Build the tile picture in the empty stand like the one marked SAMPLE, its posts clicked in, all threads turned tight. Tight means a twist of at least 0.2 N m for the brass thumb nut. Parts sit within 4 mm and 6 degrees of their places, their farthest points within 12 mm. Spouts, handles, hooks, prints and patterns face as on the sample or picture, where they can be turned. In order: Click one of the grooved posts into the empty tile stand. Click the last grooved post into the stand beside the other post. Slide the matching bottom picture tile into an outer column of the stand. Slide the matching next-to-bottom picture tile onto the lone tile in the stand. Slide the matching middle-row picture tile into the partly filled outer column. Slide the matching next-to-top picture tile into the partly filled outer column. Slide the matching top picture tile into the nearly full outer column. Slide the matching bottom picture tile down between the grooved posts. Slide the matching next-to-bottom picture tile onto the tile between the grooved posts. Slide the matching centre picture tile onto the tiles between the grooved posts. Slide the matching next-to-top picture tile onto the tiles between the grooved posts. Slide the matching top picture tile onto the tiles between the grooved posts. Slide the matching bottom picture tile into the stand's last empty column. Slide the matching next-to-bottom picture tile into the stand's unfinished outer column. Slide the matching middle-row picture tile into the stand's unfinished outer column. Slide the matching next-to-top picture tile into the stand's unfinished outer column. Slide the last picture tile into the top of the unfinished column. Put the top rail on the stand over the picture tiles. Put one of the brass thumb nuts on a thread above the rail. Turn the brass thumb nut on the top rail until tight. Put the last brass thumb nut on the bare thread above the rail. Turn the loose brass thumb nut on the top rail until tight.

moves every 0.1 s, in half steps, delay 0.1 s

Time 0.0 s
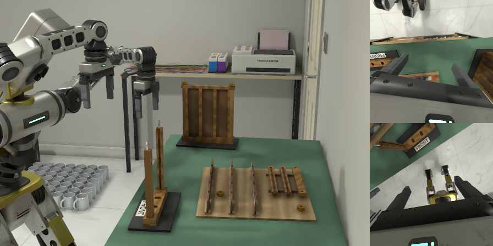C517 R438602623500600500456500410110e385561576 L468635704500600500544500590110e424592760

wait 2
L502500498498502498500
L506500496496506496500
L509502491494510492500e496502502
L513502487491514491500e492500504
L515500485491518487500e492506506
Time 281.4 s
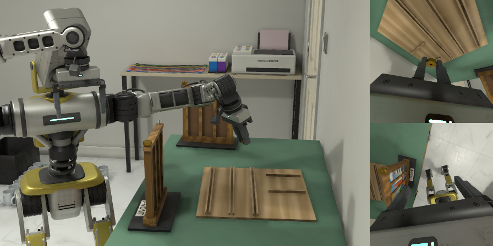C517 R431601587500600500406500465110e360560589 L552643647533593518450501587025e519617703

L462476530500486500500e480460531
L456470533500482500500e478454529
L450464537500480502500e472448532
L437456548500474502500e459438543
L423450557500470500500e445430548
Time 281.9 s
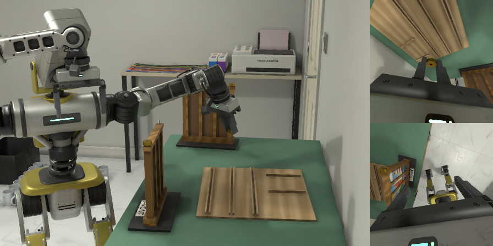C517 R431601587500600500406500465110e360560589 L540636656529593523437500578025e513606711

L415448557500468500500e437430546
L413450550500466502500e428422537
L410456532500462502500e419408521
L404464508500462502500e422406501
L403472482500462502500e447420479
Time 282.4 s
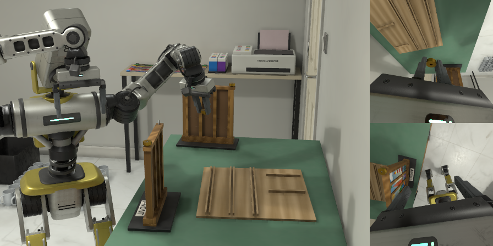C517 R431601587500600500406500465110e360560589 L517623668521592532416501554025e495585721

L405482462500462502500e471432460
L410492442498464502500e502448442
L414498431498466502500e528464430
L421500431498470502500e537476426
L432500438498474502500e534482430
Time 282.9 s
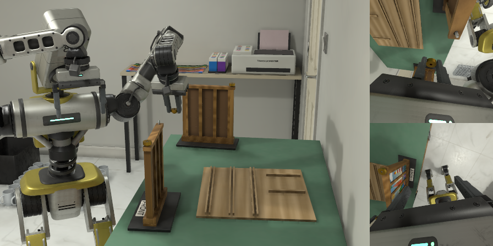C517 R431601587500600500406500465110e360560589 L492619655510592537403501525025e490567709

L449500451498478502500e525488444
L468500468498486502500e516494465
L485500485498492502500e507500486
hold
hold
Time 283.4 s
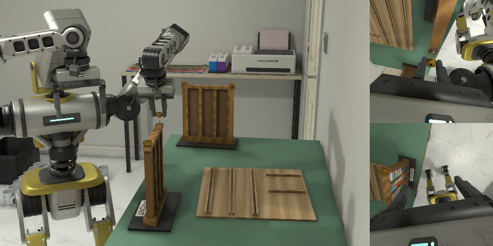C517 R431601587500600500406500465110e360560589 L482619646504592538401500511025e495564696

hold
hold
L499502490
L499504482500502498500e511498479
L499506482e517504477
L499508488e515506483
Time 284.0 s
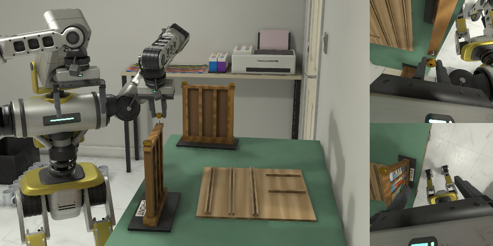C517 R431601587500600500406500465110e360560589 L482620644505593538401500511025e496563693

L500510494e509504491
L500510498e506502496
L500506500
hold
hold
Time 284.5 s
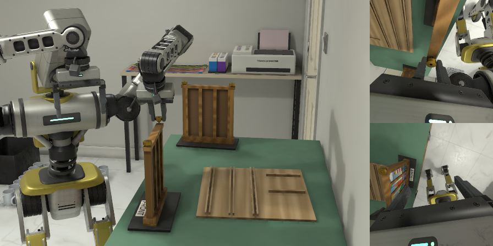C517 R431601587500600500406500465110e360560589 L482622642505593538401501512025e498564691

L500506500
L500512500500504500500
L500510500500526500500
L500502500500552500500
L502502500500564500500
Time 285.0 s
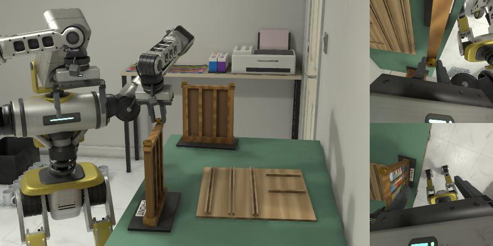C517 R431601587500600500406500465110e360560589 L482623642508593537402501520025e499565690

L502504500500566500500
L502504500500568500500
L502502500500568498500
L502502500500568498500
L502502500500562500500e511520515
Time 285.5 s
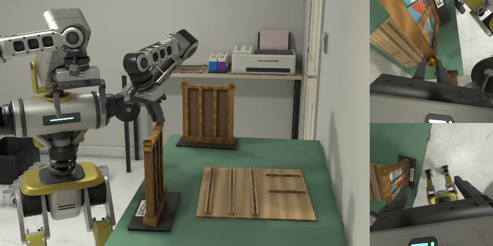C517 R431601587500600500406500465110e360560589 L482623642530592524436501577025e502568691

L502502500500540500500
hold
hold
L502504500500500500510
L502504500500500500509
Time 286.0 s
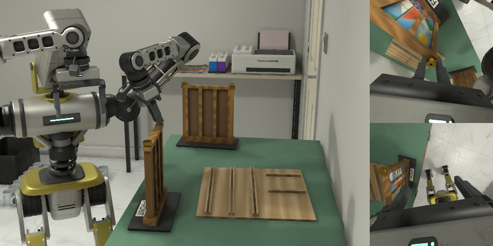C517 R431601587500600500406500465110e360560589 L482623642535592516456501590025e504571693

hold
hold
hold
L500500500496496502500e497500510
L500500500494490506500e495502518
L498500502491486513500e498510524
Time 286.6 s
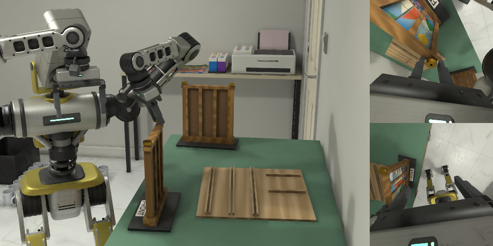C517 R431601587500600500406500465110e360560589 L482624642534593516455501589034e504571693

L498502500489482515500
L500502500487480517500
L500502500487478519500
L500502500487478519500
L500502500487478519500
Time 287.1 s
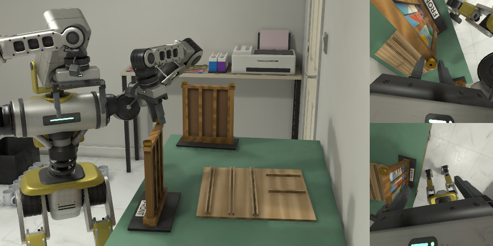C517 R431601587500600500406500465110e360560589 L482624642518598510440502580034e507578700

L500500498487480517500
L500500498489482515500
L500502500491486511500e509532513
L500502500494482506500e497512518
L500500500496450504500e474480526
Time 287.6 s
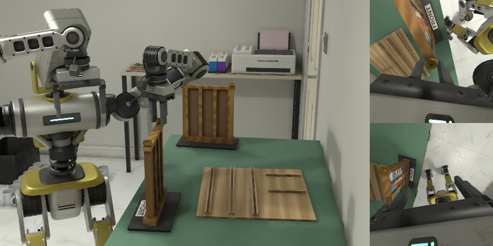C517 R431601587500600500406500465110e360560589 L482624642502600501426501568034e512590704

L500498500498414502500
L500498500500396500500
L500500500500392500500
L500500500500392500500
L500500500500392500500e447456517
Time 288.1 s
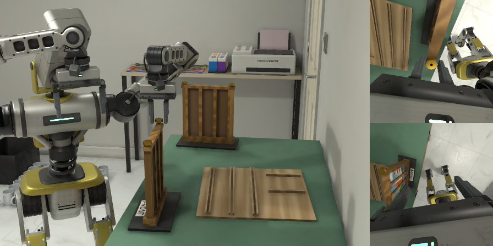C517 R431601587500600500406500465110e360560589 L482624642500600499400500498034e501581711

L500500500500392500500e468476508
L500500500500392500500e488492503
L500500500500392500500e498498500
L500500500500392500500e504502500
L500500500500392500500e504502500
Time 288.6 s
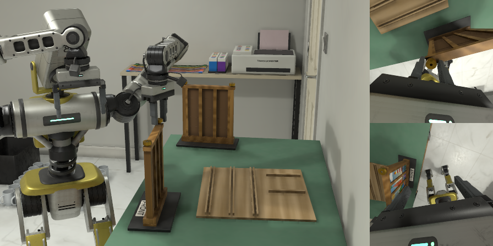C517 R431601587500600500406500465110e360560589 L482624642500600500440500420034e494574713

L500500500500392502500e500500500
L500500500500392502500e496498500
L500500500500392500500e496498500
L500500500500390500500e496496500
L500500500500390500500e472480506
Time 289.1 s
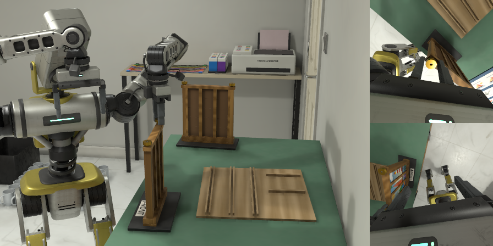C517 R431601587500600500406500465110e360561589 L482624642500600500537500407034e493574713

L500500500500392500500e464474506
L500500500500400500500
L500500500500438502500
L500500500500478500500
hold
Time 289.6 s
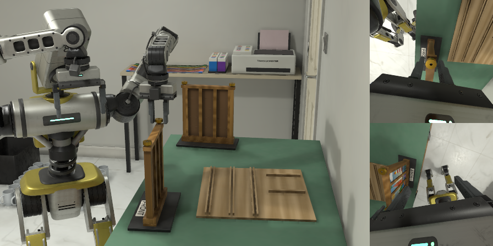C517 R431601587500600500406500465110e360560589 L482624642500600500597500477034e484568714

L500500500500500500466
hold
hold
hold
L500500500500508500500
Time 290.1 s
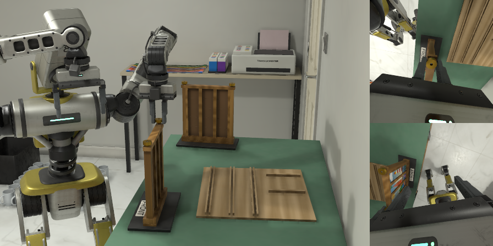C517 R431601587500600500406500465110e360560589 L482624642500600500598500481025e484568714

L500500500500546500500
L500500500500586500500
L500500500500604500500
L502500500500606500500
L502500500500606500500
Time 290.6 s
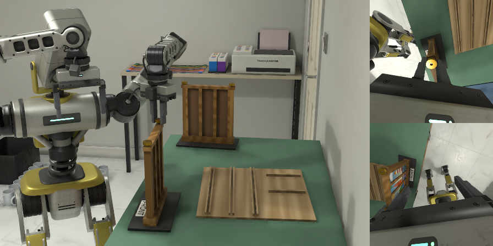C517 R431601587500600500406500465110e360560589 L482625642500600500575500433025e494575713

L502500500500606498500e562556472
L502500500500608498500
L502500500500608500500
L502500500500606500500
L502500500500606498500
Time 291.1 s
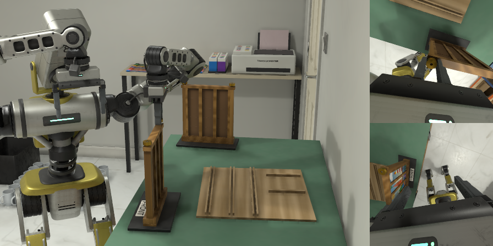C517 R431601587500600500406500465110e360561589 L482625642500600500483500401025e510589706

L502500498500606498500
L502498498500608500500
L502498498500608500500
L502498498500606500500
L502498498500606500500
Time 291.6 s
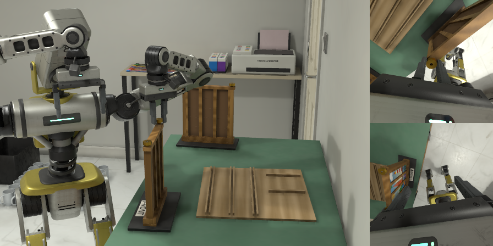C517 R431601587500600500406500465110e360561589 L482625642500600500412500452025e516596700

L502498498498608498500
L502498498498608498500
L500498498500608500500
L500498498500606498500
L500498498500606498500
